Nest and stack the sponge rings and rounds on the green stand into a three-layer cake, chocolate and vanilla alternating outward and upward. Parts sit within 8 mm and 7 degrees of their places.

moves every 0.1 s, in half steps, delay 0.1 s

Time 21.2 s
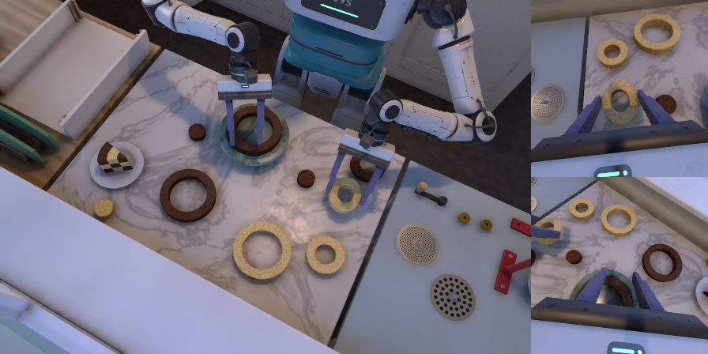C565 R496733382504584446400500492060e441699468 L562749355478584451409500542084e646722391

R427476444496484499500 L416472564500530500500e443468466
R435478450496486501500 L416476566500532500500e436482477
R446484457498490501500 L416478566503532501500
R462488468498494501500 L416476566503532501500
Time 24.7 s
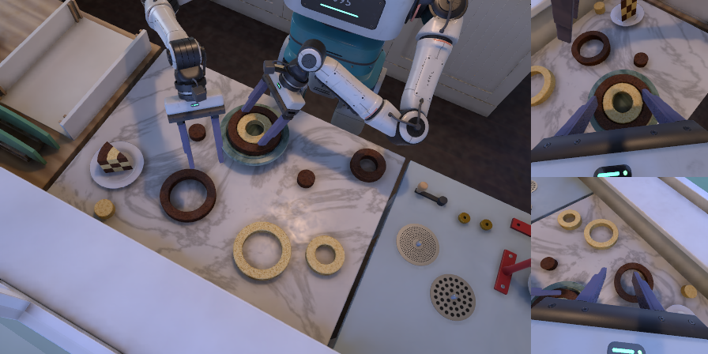C565 R474726365513582445403500477060e440695468 L502741401450584479461500592105e598714385

L516498415499490503500
L517502404499488503460
L517506399499486503461
R503502501 L517506399499484503500
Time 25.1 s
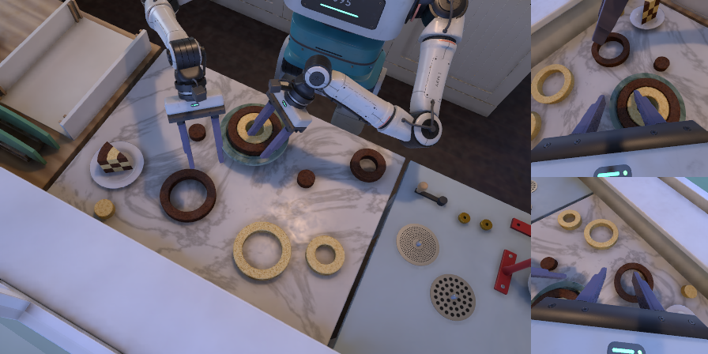C565 R474726365513582445403500477060e440695468 L506740383451583474454501589059e606712382

R515506501 L519506399497484503500
R532510502 L519506399497484503500
R553518501 L519506399497484503500
R571524504 L517506399497484503500
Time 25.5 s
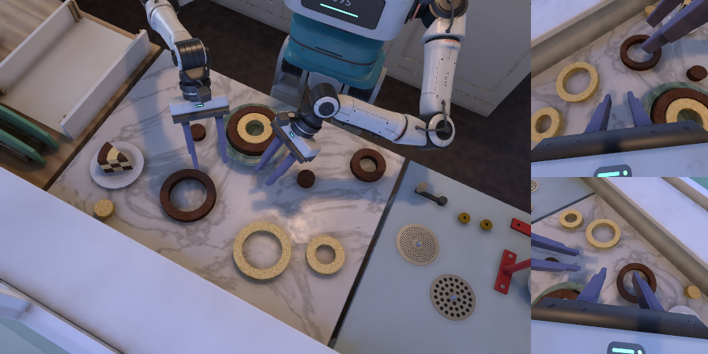C565 R478727365513582445403500477060e440696468 L510742361453582467444501583039e613711381

R588530505 L517506399497484503500
R596534504 L517504399497484503500
R601534505 L519504399497484503500
R601534505 L520506401497484503500
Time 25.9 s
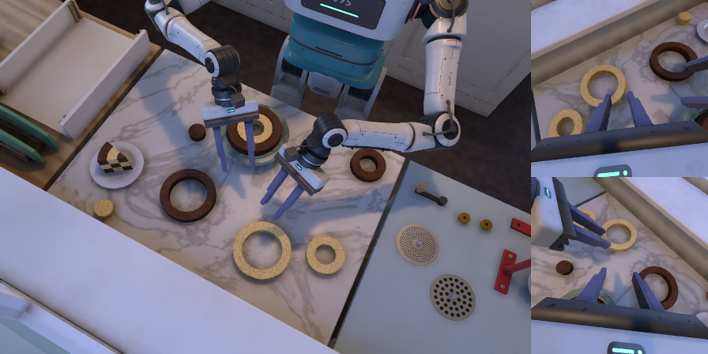C565 R496734366513582445403500477060e445700461 L514743338456581461434501575039e614709380

R601534505 L518510401497486503500
R601534505 L517516406497488503500
R601534505 L513524420496488501500
R599536505 L511532437498490501500
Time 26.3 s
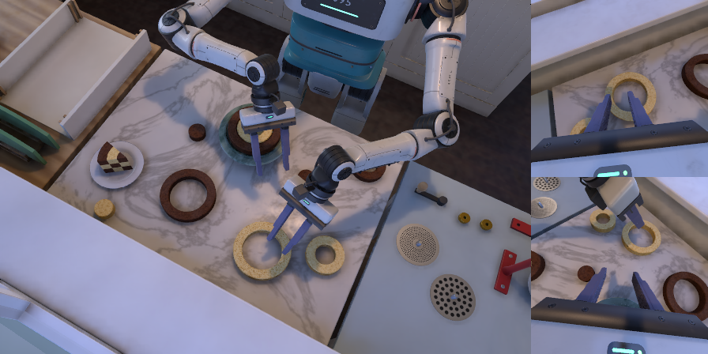C565 R516741367513582445403500477060e454705451 L518745318458579455427500569039e612707379

R589536506 L506532466
R573536505 L502528487498498501500
R547532501 L499518498
R522528501 L498508501
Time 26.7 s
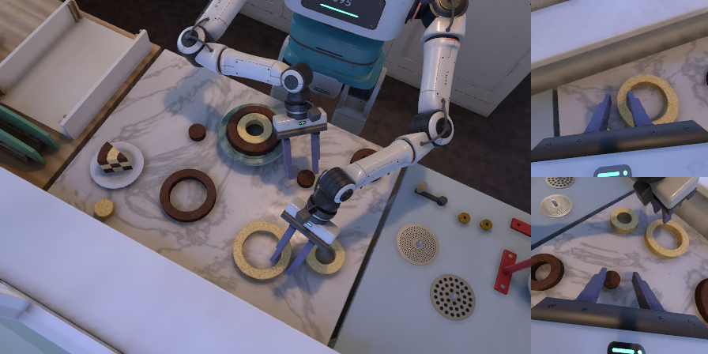C565 R538750368513582445403500477060e466711442 L520752307461579453423500564039e609708380

R507518502e500502500
hold
R497500499
hold
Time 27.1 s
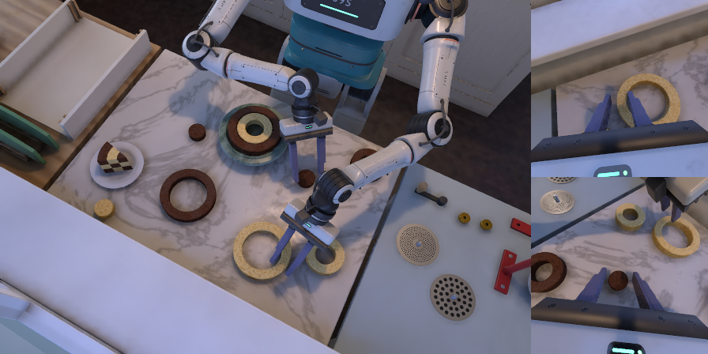C565 R541754369513582445403500477060e468712442 L520754307461578452423501564039e609709380

hold
R500500500
R500502500500500500495
R501510502
R499520504
R499524503
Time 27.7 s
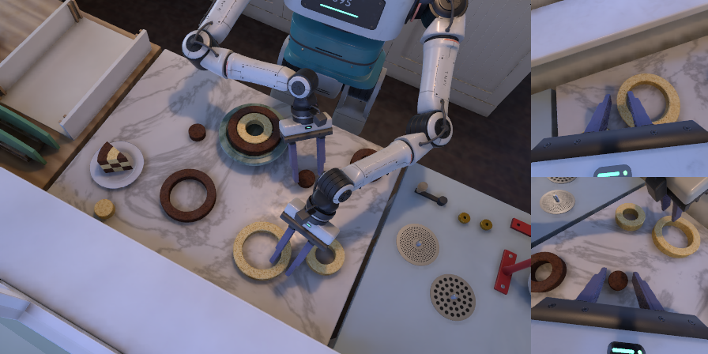C565 R541755369513582445403500477060e468712442 L520753307461578452423501564039e609709380

R500522500
R500514500
hold
hold
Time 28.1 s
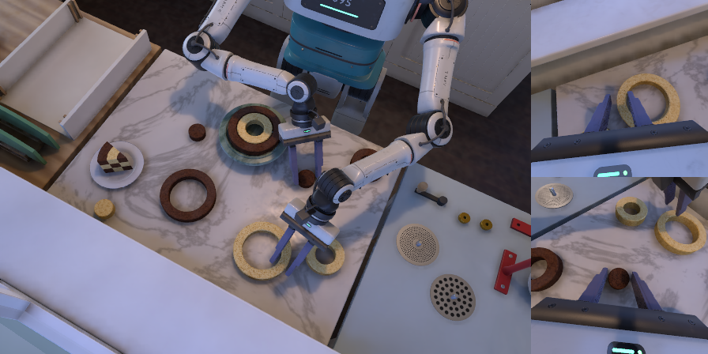C565 R541759369513582445403500477055e467714443 L520754307461578452423501564039e609709380

R500500500500500500490
hold
hold
hold
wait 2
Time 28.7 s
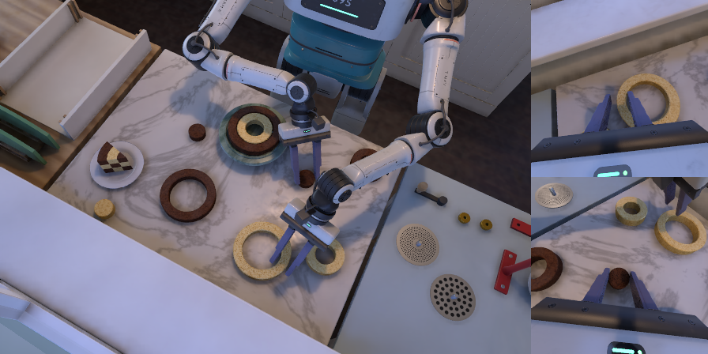C565 R541759369513582445403500477047e467715443 L520754307461578452423501564039e609709380

R500500500500500500497
hold
hold
hold
R500500500500500500503
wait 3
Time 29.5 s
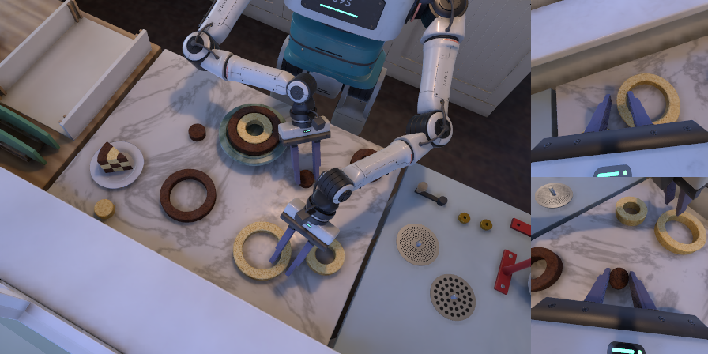C565 R541759369513582445403500477047e467715443 L520753307461578452423501564039e609709380

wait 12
R500492500
R500480500
R495464504
R487450511500502500500
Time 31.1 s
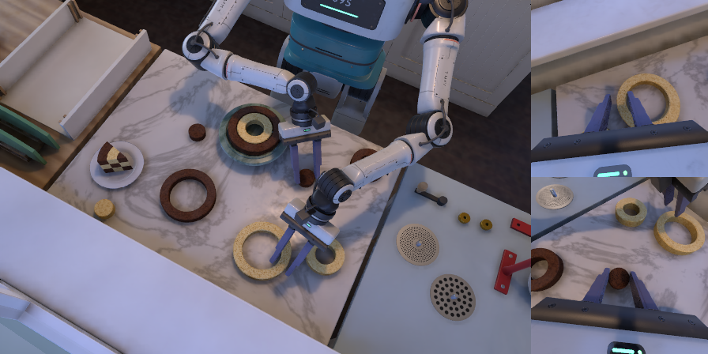C565 R541757369513582445403500477047e467714443 L520754307461578452423501564039e609709380

R471442527500506500500
R456440540500508500500
R443448550500508500500
R434458556500510500500
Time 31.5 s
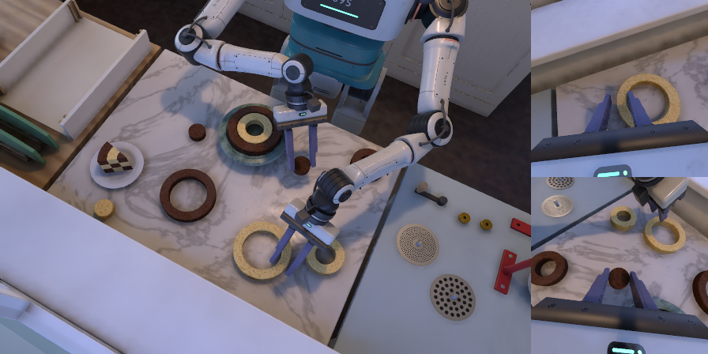C565 R535745375511582444402500480047e462709445 L520754307461578452423501564039e609709380

R430466561500510500500
R428472562503510501500
R428476562503510501500
R430482561500510500500
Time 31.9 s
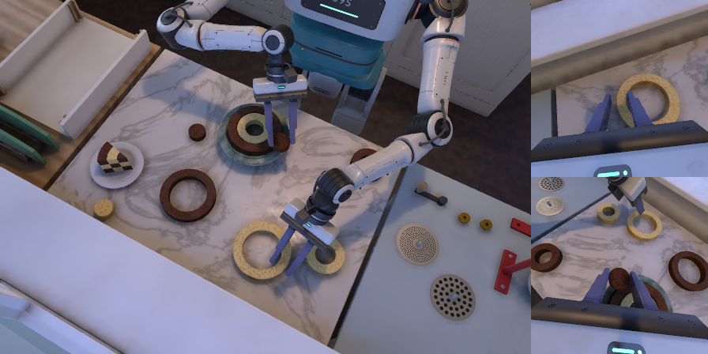C565 R520737388507582443401500487047e450705456 L520753307461578452423501564039e609709380

R439496556500508500500
R450510546503506501500
R469520527503504501500
R485522513 L500500500
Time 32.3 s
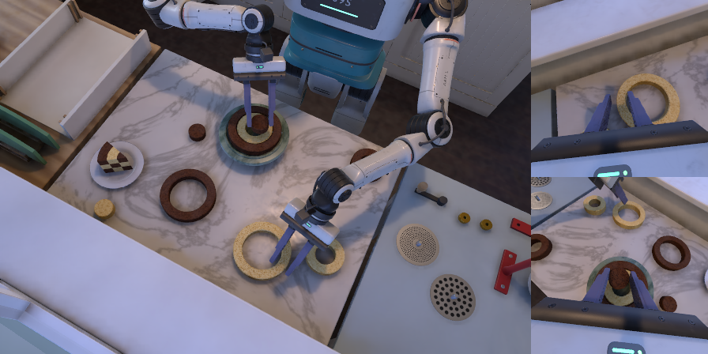C565 R506735400504582443400500493047e440703472 L520753307461578452423501564039e609709380

R495516504
hold
R500502500
R500502500
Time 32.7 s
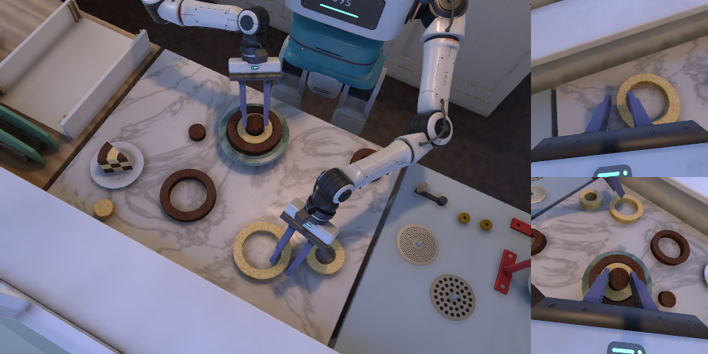C565 R504738401503582443400500494047e439704475 L520753307461578452423501564039e609709380

hold
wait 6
R500506500
R499512503
R499516503
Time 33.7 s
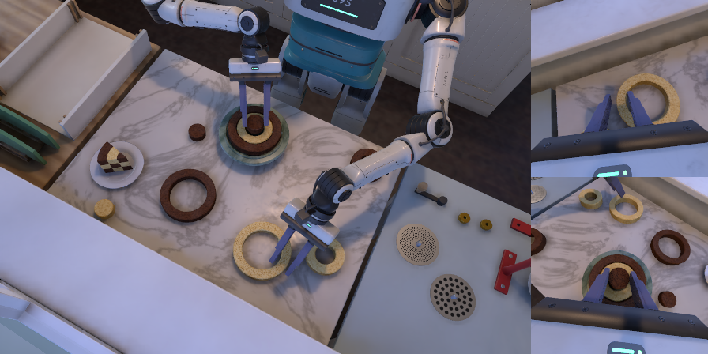C565 R504739401503582443400500494047e439704476 L520753307461578452423501564039e609709380

R500516500
R500514500
R500512500500500500508
R500508500
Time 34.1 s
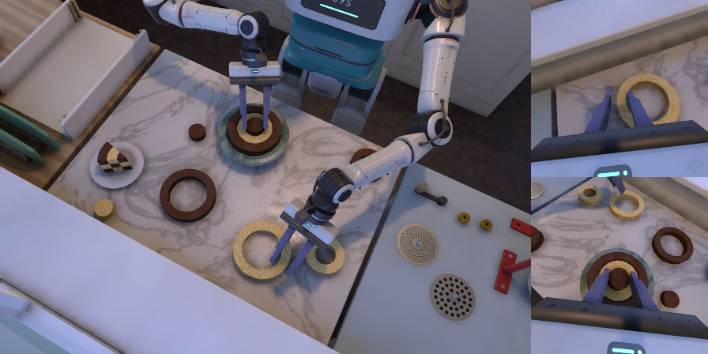C565 R504742401503582443400500494047e440706477 L520753307461578452423501564039e609709380

hold
hold
hold
hold
R492490503500502500500 L499508503500500500494
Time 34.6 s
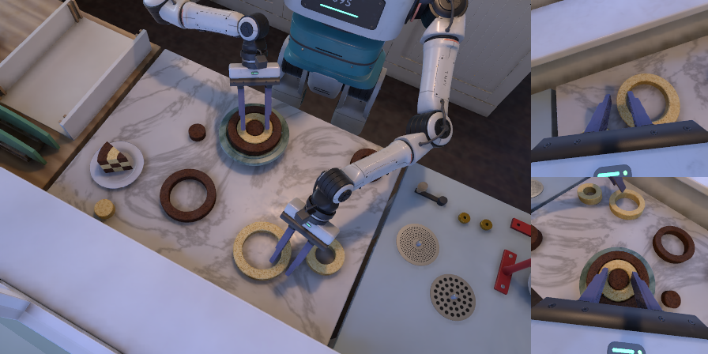C565 R504743401503582443400500494055e440707477 L520753307461578452423501564039e609709380

R483480506500502500540e488478515 L499518504
R464476512500504500540 L499526504
R446474516500508500540 L499530503
R438476516500512500540 L498526501
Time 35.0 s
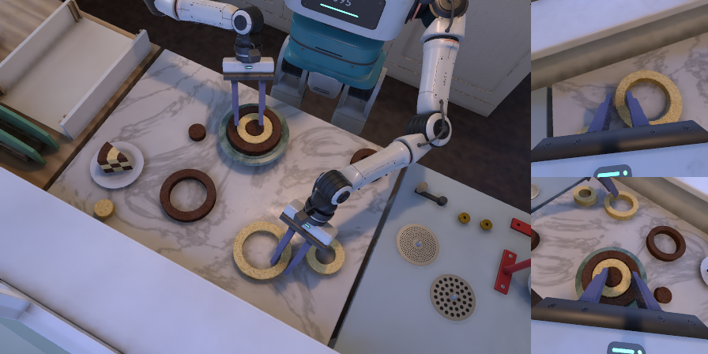C565 R498739403502582443400500497055e437703481 L520758308461578452423501564033e609710381

R440482516500510500540 L500520500
R454488513500506500531 L502512499
R470492510500504500500 L500504500500500500491
R485496505 L500500500
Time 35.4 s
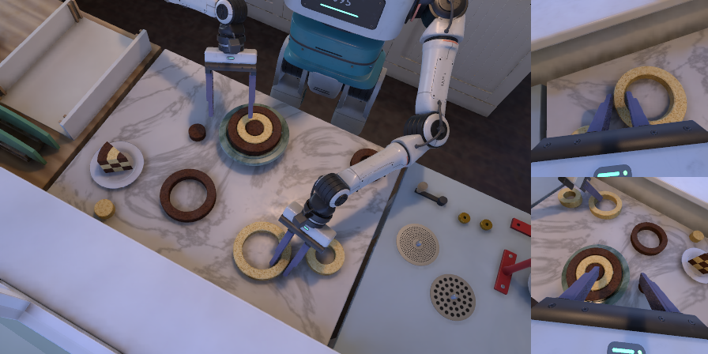C565 R486735406498582443400500503101e434697493 L520761308461578452423501564026e609712382

R494500500500502500500
hold
R500500500
L500500500500500500495
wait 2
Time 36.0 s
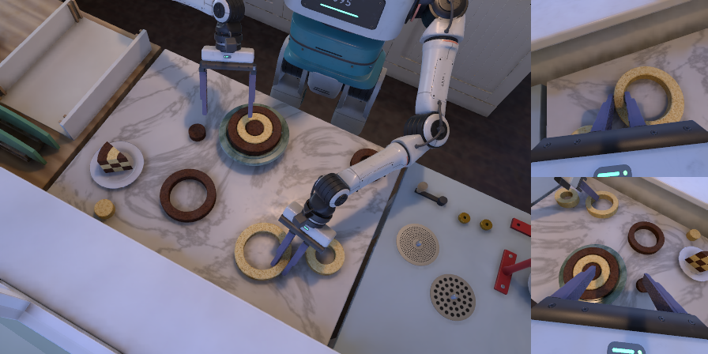C565 R485735407498582443400500504111e434696496 L520762308461578452423501564024e609712382

hold
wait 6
R489494504 L500490500
R473486509502504499500 L499476503
R452474514502508499500 L498456507501502502500
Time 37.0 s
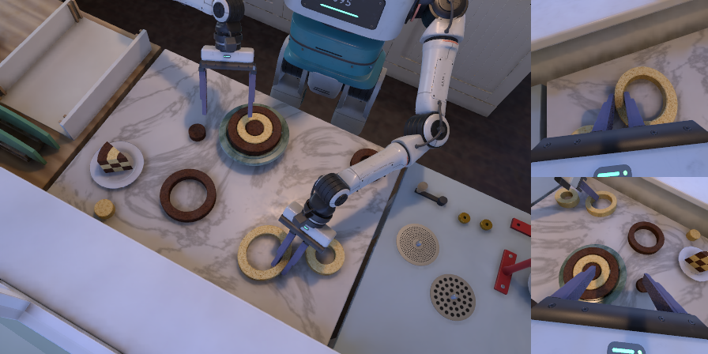C565 R484735407498582443400500504111e433696497 L520761308461579452423501564022e609712381

R435464519500510500500 L497444518501506502500
R422458524500512500500 L493434542500510500500
R416456526500514500500 L490434566500514500500
R420458525501514502500 L488448586500516500500
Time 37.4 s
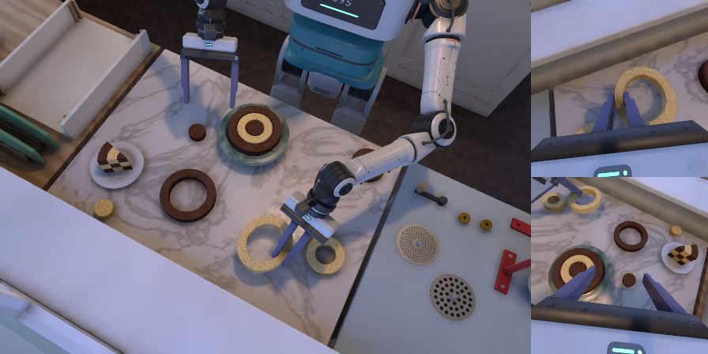C565 R470727411494583444401500512111e433689509 L519749313458578454426500567022e612708380

R430462519501512502500 L486464597500516500500e520510502
R449474513502508499500 L483478602502518499500
R467484509 L485486606502520499500
R483490506501502502500 L485492608502520499500
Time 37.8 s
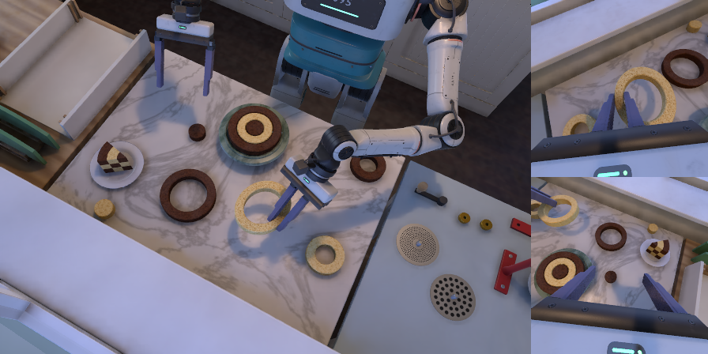C565 R455719415489583445402501520111e434683519 L516740333453578459435501576022e617709380

R494496502 L485496608502518499500
R498500501 L483496609502518499500
L483496609503518501500
L485498608503518501500
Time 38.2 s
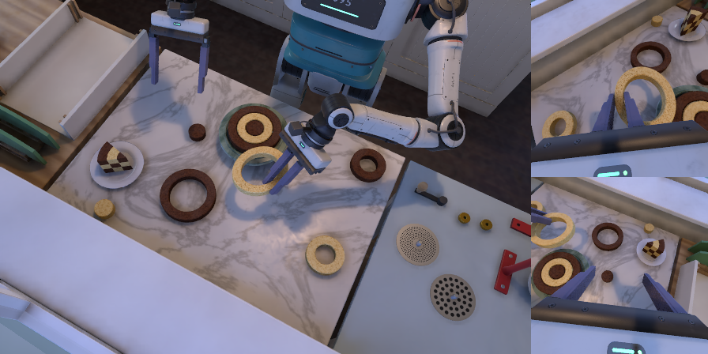C565 R453718416488583446402500521111e435683520 L512738357448578466447501585022e618712381

L486498604500518500500
L485500595500514500500
L488504580502510499500
L492512553502508499500
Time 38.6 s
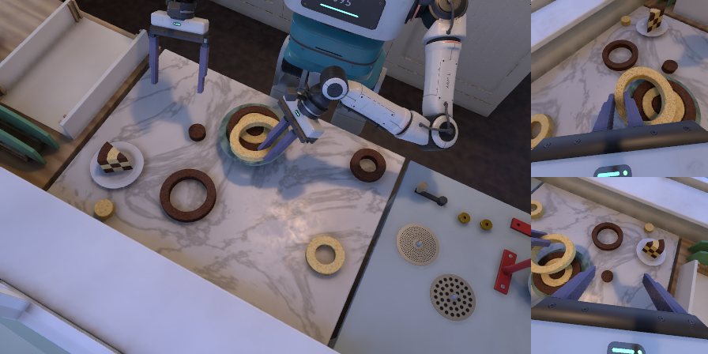C565 R453718416488583446402500521111e435683520 L509738380444578473458501591022e614714382

L495516529
L498512513
L499504504
L500502500
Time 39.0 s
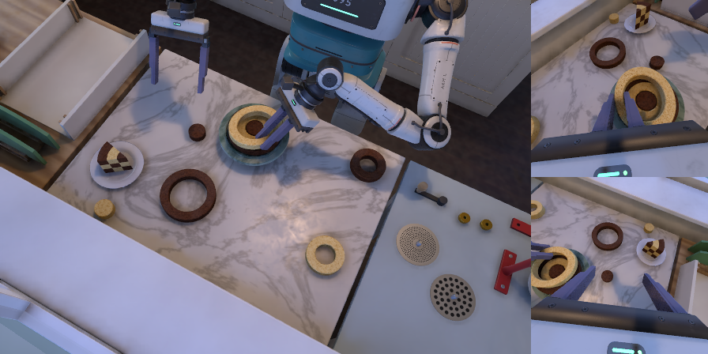C565 R453718416488583446402500521111e435683520 L508741388443578475461501592022e612716383

hold
hold
hold
L500500500505500503500
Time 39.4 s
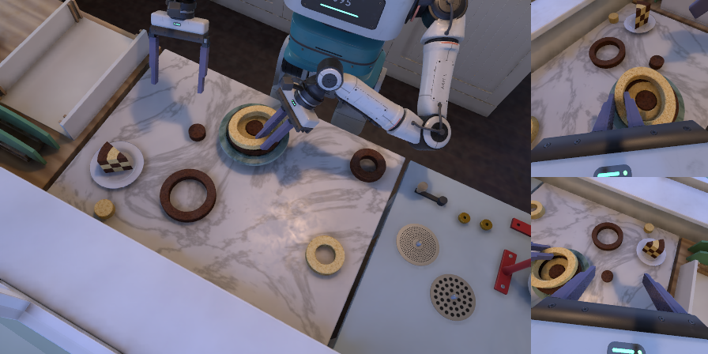C565 R453718416488583446402500521111e435683520 L508741388443578475461501592022e612716383

L502502499512500504500
L502504499517500507500
L502504499520500508500
L501502497517500507500
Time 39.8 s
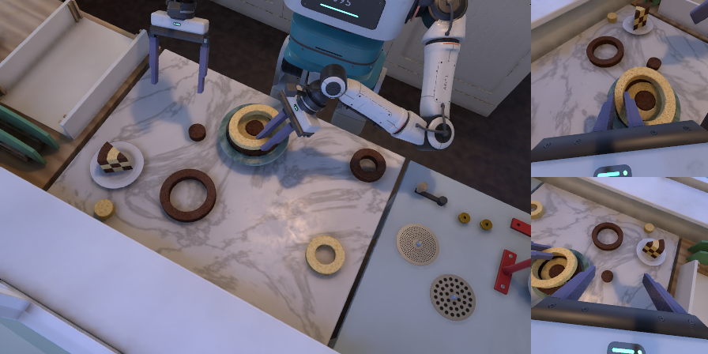C565 R453718416488583446402500521111e435683520 L508742388440578483461490592022e615718384

L499502498510500505514
L500502500505500503500
L501502502503500501500
hold
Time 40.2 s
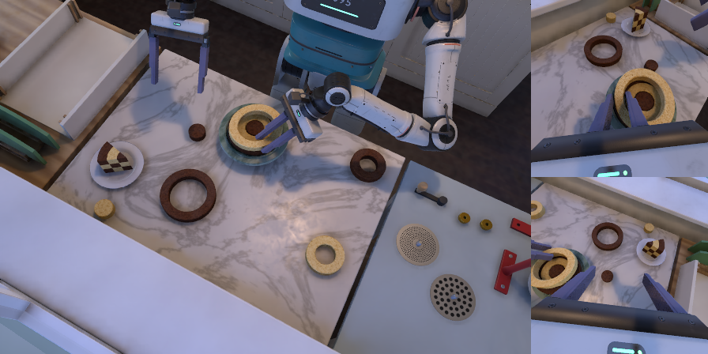C565 R453718416488583446402500521111e435683520 L508742388437577489462482591036e618720385

hold
hold
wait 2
R515502493500498500500 L500484500
R532506487500496500500 L503468495
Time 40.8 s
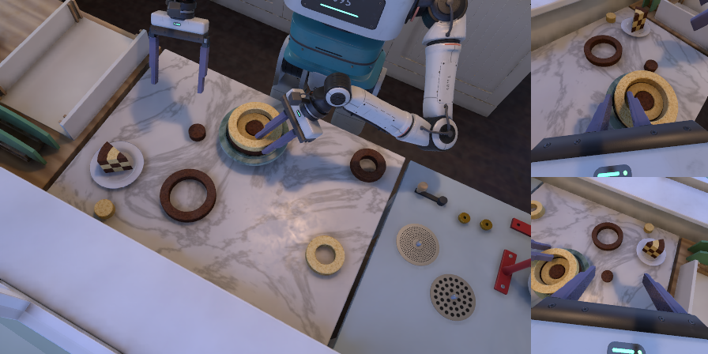C565 R453718416488583446402500521111e435683520 L508742388437577489462482591036e619720385

R550512479500492500500 L513460477500496500500
R567516474500490500500 L531462454499490498540
R584520468499486498500e493526427 L546472430497482497540
R595522462497484499500e497528415 L557486412496478495540
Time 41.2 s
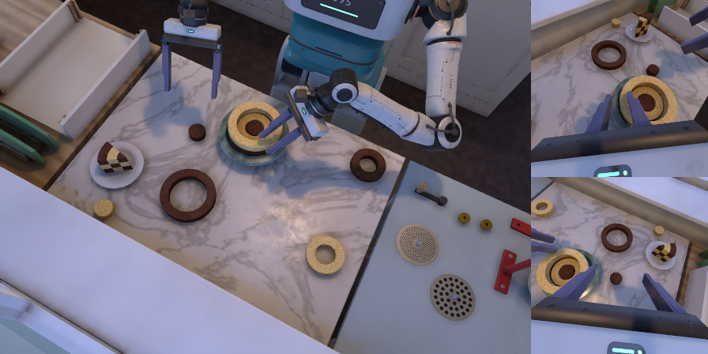C565 R464720412491583445401500516111e433687510 L511734383438577486458483589036e620715382

R599522461498482501500e501530407 L562492406496474495540
R599522463500480500500 L563494405496470495540
R598522465500480500500 L563496405496470493535
R598522465499478498500 L565496403496470493500
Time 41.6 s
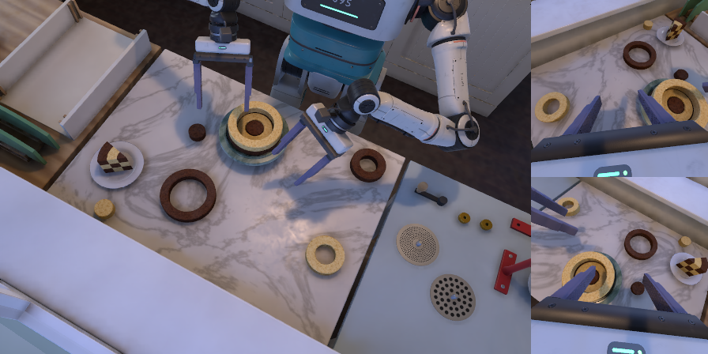C565 R485725403499583444400500502111e434693490 L525732362445579472441487579097e629712381

R601524467499478498500 L565494403496468493500
R601524469498478501500 L563494405496468493500
R599522469498476501500 L564494407496468493500
R599522469499476498500 L566496407496468493500
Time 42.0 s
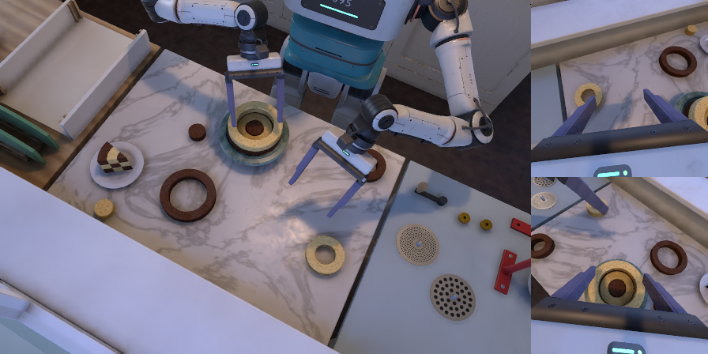C565 R508731396508582444401500485111e441700469 L539731341458580458423492563111e635708381

R603524472499478498500 L564494407494470496500
R603524474499478498500e552514434 L563494410496474495500
R602522477497476499500 L559494417496478495500
R600522477497476499500 L550494429497482497500
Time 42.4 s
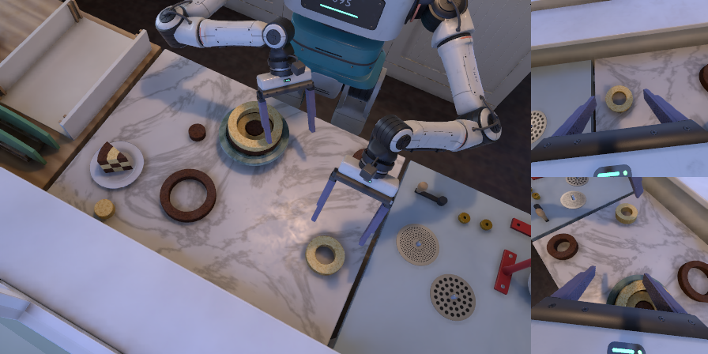C565 R531736390518582446405500468111e452704453 L554730320472581448411497545111e638705380

R601524481499478498500 L536496448497486497500
R604522482499480498500 L523498467497492499500
R602522483498480501500 L511498484
R602524485497480499500
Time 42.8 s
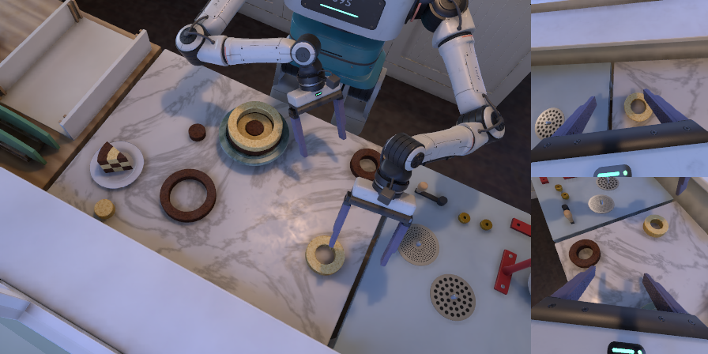C565 R554741386527582450412500453111e466707441 L563729308479581445406500535111e638702379

R602524485499482498500
R600524484499484498500
R589526488499486498500
R573528491500488500500
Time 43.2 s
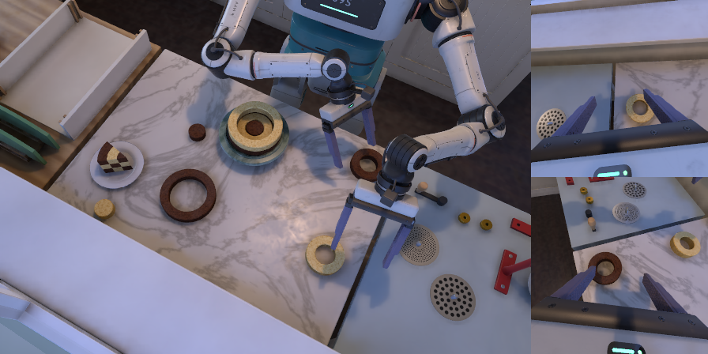C565 R577747382534582454419500441111e483710432 L563728308479580444406500535111e638702379

R546526493499492498500
R520526496499496498500
R504516499
R503506501
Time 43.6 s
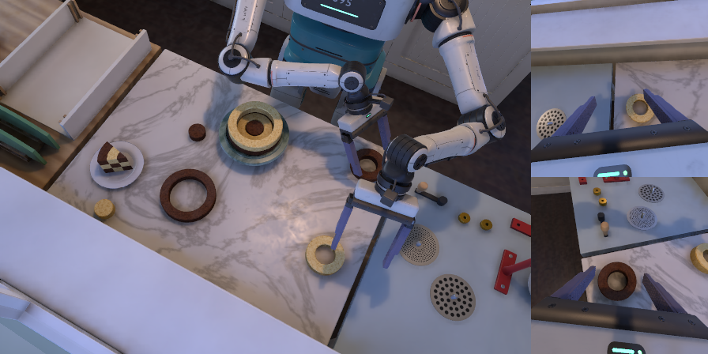C565 R588753381537582456423500436111e491712430 L563729308479580444406500535111e638702379

R500502500
hold
hold
hold
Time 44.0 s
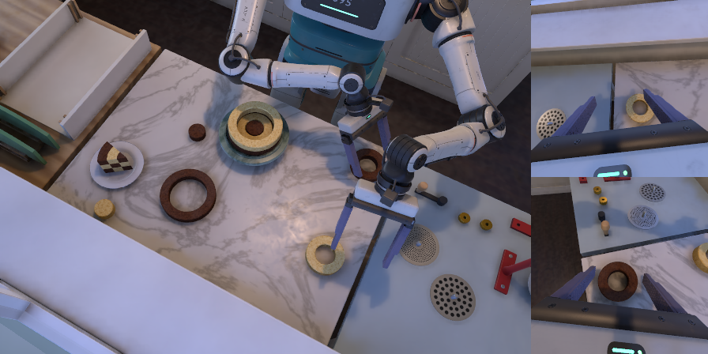C565 R588754381537582456423500436111e491712431 L563728308479580444406500535111e638702379

R498510501500500500495
R499522503
R499524503
R500520500
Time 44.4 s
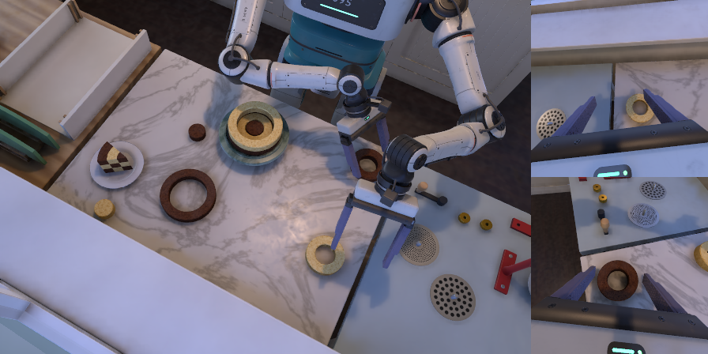C565 R588756381537582456423500436111e491713431 L563729308479580444406500535111e638702379

R500514500
R500506500500500500491
hold
R500500500498500501494
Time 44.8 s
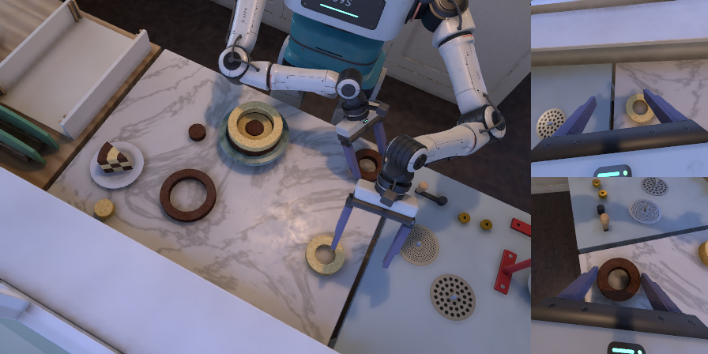C565 R588759381538582456423500436099e491715432 L563729308479580444406500535111e638702379

hold
R500500500500500500494
hold
R500500500500500500494
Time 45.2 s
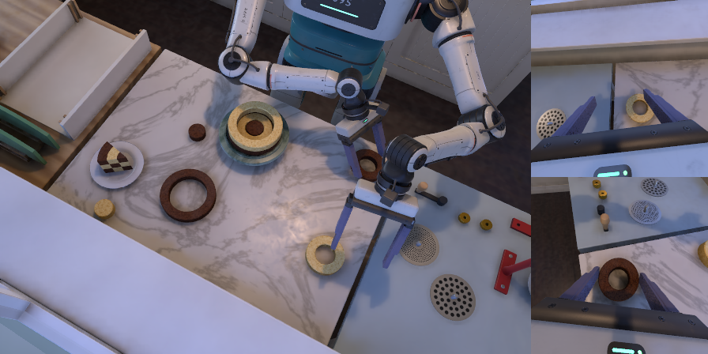C565 R588759381537581455423500436092e491715432 L563728308479580444406500535111e638702379

hold
hold
R500500500500500500495
hold
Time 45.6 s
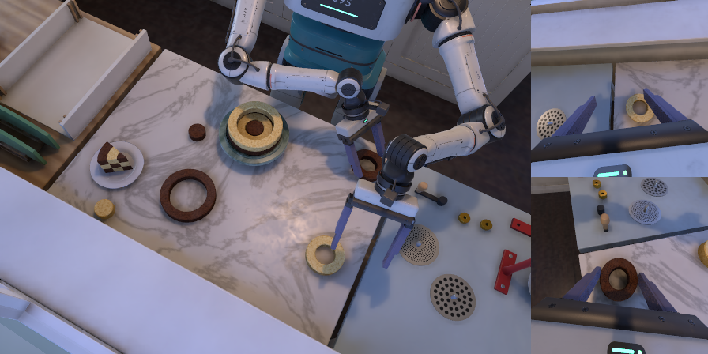C565 R588759381537581455423500436087e491715432 L563728308479580444406500535111e638702379

hold
hold
R500492500
R498480501
R492462501500504500500
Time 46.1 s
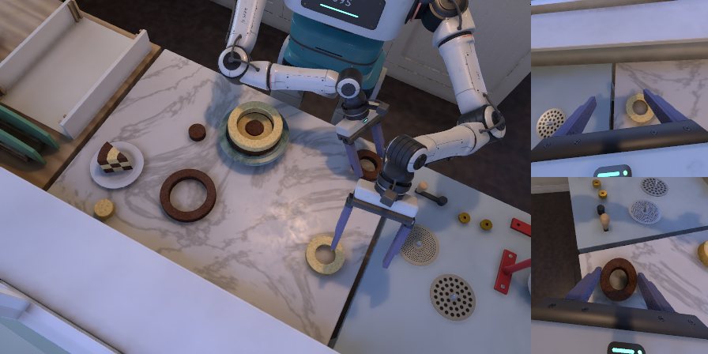C565 R588758381537581455423500436084e491715432 L563729308479580444406500535111e638702379

R480448504500508500500
R459442509500510500500
R435444515500514500500
R420452518500518500500
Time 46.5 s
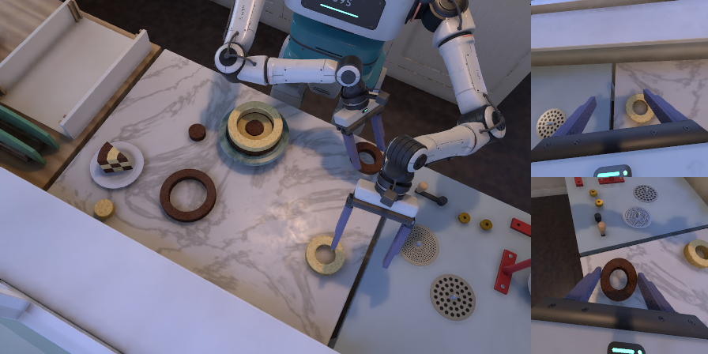C565 R584750382536581454421500439084e488711431 L563729308479580444406500535111e638702379

R410460521500520500500
R406468523503522501500
R404474523503522501500
R403478524500522500500
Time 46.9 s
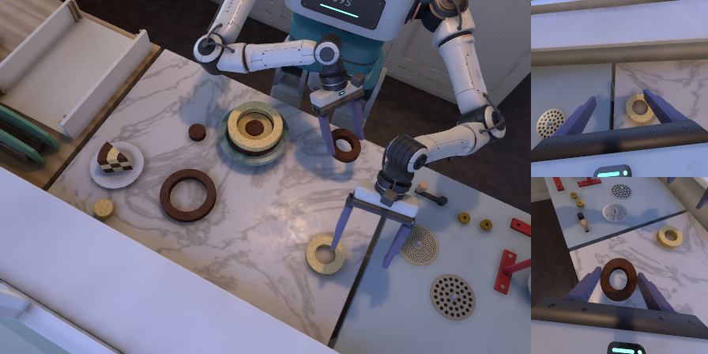C565 R563739387528581449412500452084e475707435 L563728308479580444406500535111e638702379

R401478524500524500500
R401478524501524502500 L500500500
R403478524501522502500e440480547
R403478524500522500500
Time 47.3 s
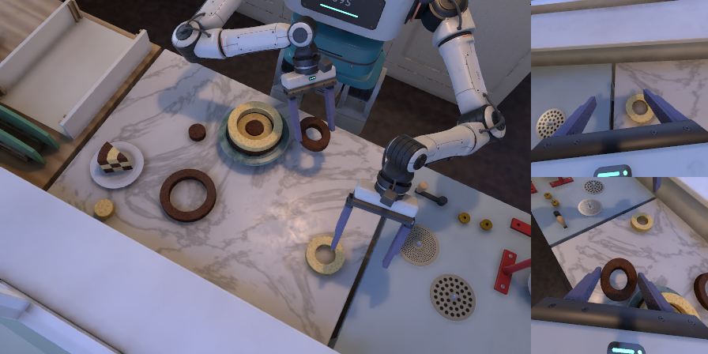C565 R541733392519581445405500468084e460706445 L563729308479580444406500535111e638702379

R403478526502522499500
R403482526503520501500
R404486523501518502500
R416498521501516502500
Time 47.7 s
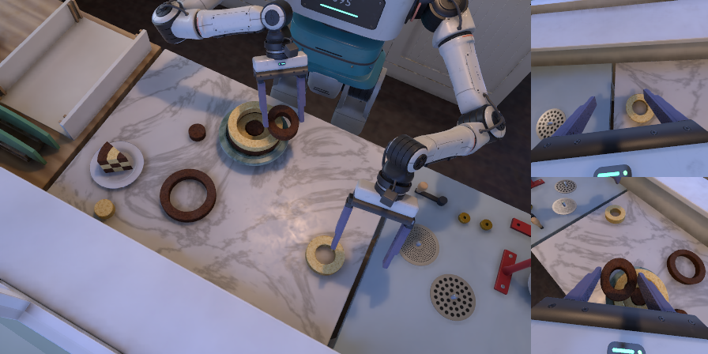C565 R520728397510581443401501484084e447702458 L563729308479580444406500535111e638702379

R432510518501512502500
R458520512500508500500
R480522504500506500500
R494516502
